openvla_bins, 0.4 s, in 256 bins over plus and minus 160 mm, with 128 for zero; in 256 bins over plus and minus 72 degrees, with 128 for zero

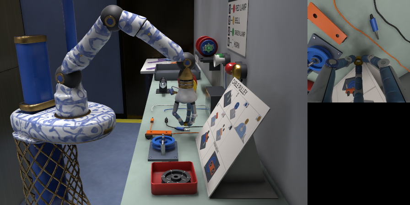R 136 81 1232, 3 96 27, 99 -7 12, 18, tips 0 -17 146, 15 8 146, -15 8 147. Base. Camera 1345, -3 -96 -27

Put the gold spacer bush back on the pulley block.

84 126 81 127 110 123 5 128 128 128 128 128 128 128 128 128 128 128 128
